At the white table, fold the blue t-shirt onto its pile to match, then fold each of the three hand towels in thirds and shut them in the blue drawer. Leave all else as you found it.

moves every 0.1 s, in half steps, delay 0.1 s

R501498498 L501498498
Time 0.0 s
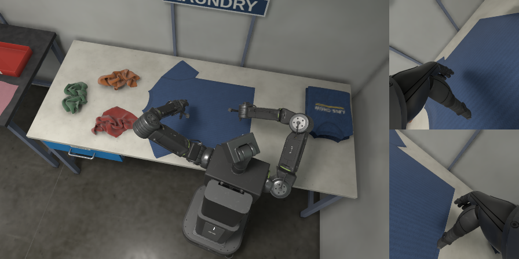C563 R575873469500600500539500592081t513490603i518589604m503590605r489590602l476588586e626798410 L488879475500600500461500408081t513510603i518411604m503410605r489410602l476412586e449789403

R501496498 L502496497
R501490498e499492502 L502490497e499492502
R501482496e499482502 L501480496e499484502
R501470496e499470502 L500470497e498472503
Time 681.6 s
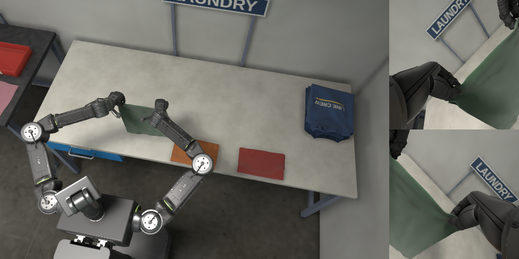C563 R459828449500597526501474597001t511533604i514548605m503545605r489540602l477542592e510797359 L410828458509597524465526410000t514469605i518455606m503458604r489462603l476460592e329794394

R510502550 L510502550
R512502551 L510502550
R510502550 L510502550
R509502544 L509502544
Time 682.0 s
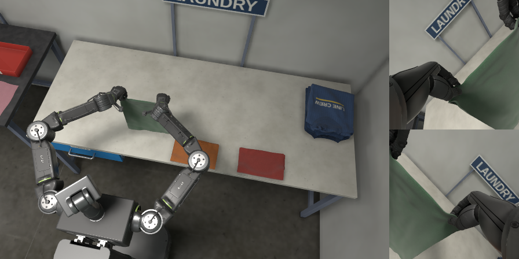C563 R460829458500597526501474597001t511533604i514548605m503545605r489540602l477542592e506798363 L412828467509597524465526410000t514469605i518455606m503458604r489462603l476460592e334796396

R508502533 L508502536
R506502525 L505504526
R506502519 L503504520
R504504518e482502514 L504504518
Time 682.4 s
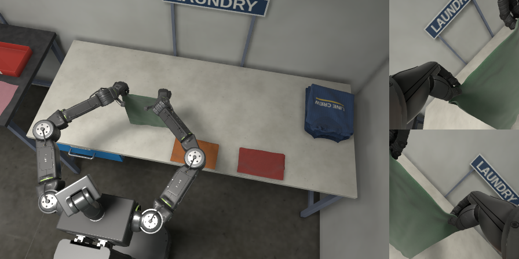C563 R462830464500597526501474597001t511533604i514548605m503545605r489540602l477542592e502799366 L413829474509597524465526410000t514469605i518455606m503458604r489462603l476460592e339797398

R502504517e482498511 L502502517
R502502514e484500511 L502502514e519502504
R501500508 Le513502502
hold
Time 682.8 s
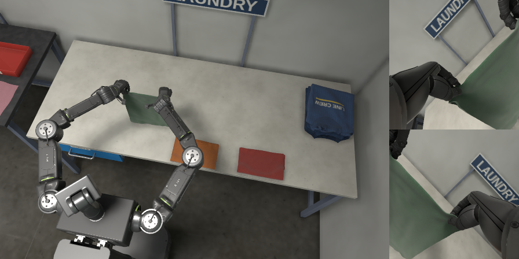C563 R462830468500597526501474597001t511533604i514548605m503545605r489540602l477542592e500799368 L414830477509597524465526410000t514469605i518455606m503458604r489462603l476460592e341798398

hold
L500498497
hold
hold
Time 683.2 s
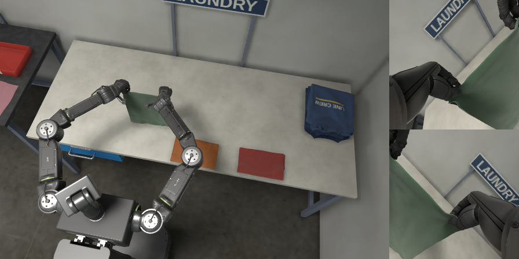C563 R463830468500597526501474597001t511533604i514548605m503545605r489540602l477542592e500799368 L414830477509597525466526410000t514469605i518455606m503458604r489462603l476460592e342798399

hold
hold
R499498494
hold
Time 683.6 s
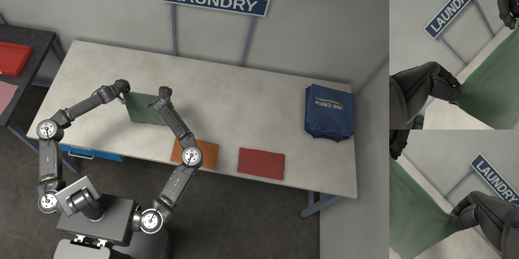C563 R463830469500597526501474597001t511533604i514548605m503545605r489540602l477542592e500799368 L414830477509596525466526410000t514469605i518455606m503458604r489462603l476460592e342798399

hold
hold
hold
hold
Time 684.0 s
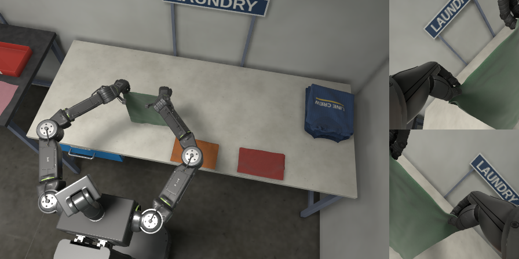C563 R463830468500596526501474596001t511533604i514548605m503545605r489540602l477542592e500799368 L414830477509596525466526410000t514469605i518455606m503458604r489462603l476460592e342798399

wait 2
R498506483 L496506482
R494512471 L493512470
R491518458 L491518458
R492520454 L491520456
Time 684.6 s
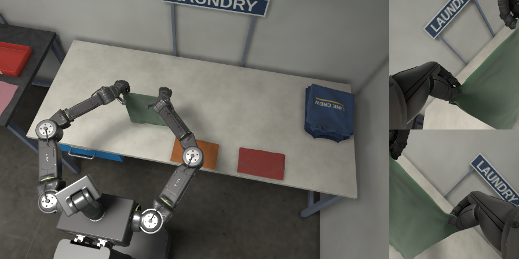C563 R462831467500596526501474596001t511533604i514548605m503545605r489540602l477542592e501800367 L414831476509596525466526410000t514469605i518455606m503458604r489462603l476460592e340798398

R492522457 L491522458
R494524461 L492524461
R492524464 L493524462e481504496
R492522464 L494522465
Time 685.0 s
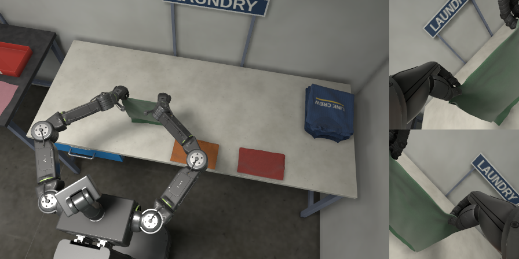C563 R461835460501596527501473596001t511533604i514548605m503545605r489540602l477542592e505801364 L412834470509596525466527410000t514469605i518455606m503458604r489462603l476460592e335799397

R492522464 L492520464
R493520462e513502490 L492522464
R492524461500500500500 L492524461500500500500
R491526458 L491528458
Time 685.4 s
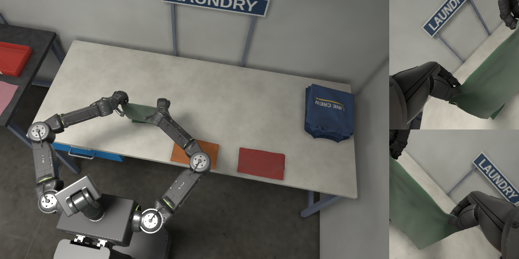C563 R460839455501596526501474596001t511533604i514548605m503545605r489540602l477542592e508803362 L411838464509596525466527410000t514469605i518455606m503458604r489462603l476460592e332800396

R492530457503500500500 L491528456503500500500
R492530454 L492530454
R492530454504500501500 L492530454504500498500
R490530453 L490532453
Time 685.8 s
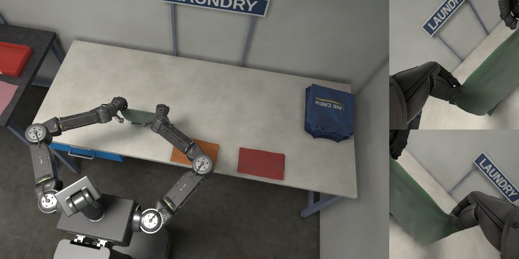C563 R459843449501596528501472596001t511533604i514548605m503545605r489540602l477542592e512804359 L410843458510596526466528410000t514469605i518455606m503458604r489462603l476460592e328802395

R492530454503500500500 L489530454e482512494
R489530454503500500500 L489530454503500500500e480510493
R491530456503500500500 L491530456503500500500
R489532454503500500500 L492530454504500498500
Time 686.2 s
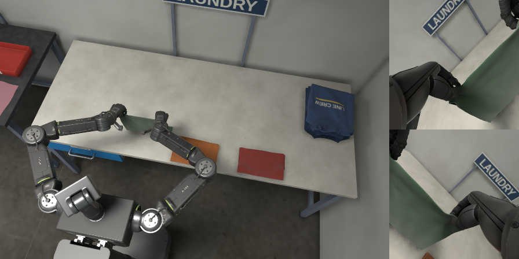C563 R457849441501595530501470595001t511533604i514548605m503545605r489540602l477542592e515808356 L409848450510595528466530411000t514469605i518455606m503458604r489462603l476460592e323805394

R492530454503500500500 L492532454
R492532454504500501500 L490532453504502498500
R492532454504500501500e512516487 L489532454
R492532454504500501500 L489532454504500498500
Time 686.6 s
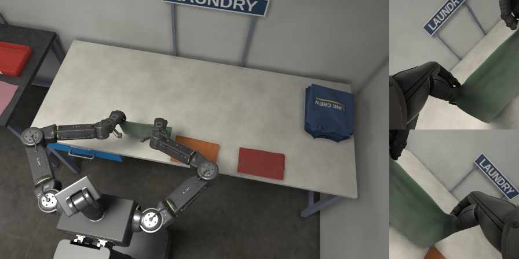C563 R456853435501595532501468595001t511533604i514548605m503545605r489540602l477542592e517811354 L408853444511595530466532411000t514469605i518455606m503458604r489462603l476460592e321808393

R490532453504500501500 L491532456504500498500
R489532454504500501500 L492532454504500498500
R489532454504500498500 L492532454504500498500
R491532456504500498500 L492532454504500498500
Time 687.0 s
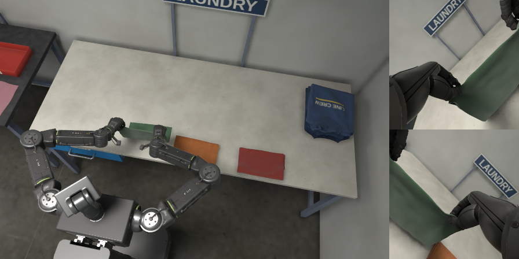C563 R455858428500594535502465594001t511533604i514548605m503545605r489540602l477542592e519814352 L406858437512594532467535412000t514469605i518455606m503458604r489462603l476460592e318812392

R492532454506500499500 L489532454506500499500e492522494
R491532456 L489532454e489518494
R491530456504500501500 L491530456506500499500e494520495
R491530458506500499500 L492528457504500498500e492526494
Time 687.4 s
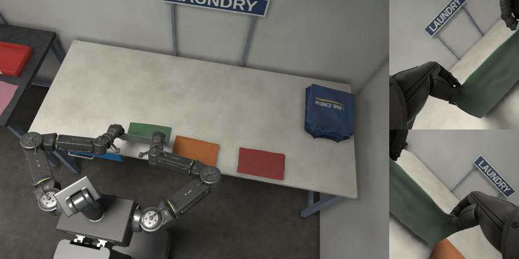C563 R453864421501593537502463593001t511533604i514548605m503545605r489540602l477542592e520818350 L405863430513593535467537413000t514469605i518455606m503458604r489462603l476460592e317815390

R493528460507500500500 L493528460507500498500e494524495
R493528460507500500500 L492528461507500498500
R493528460507500500500 L492528461507500498500
R493528460507500500500 L492530461507500498500
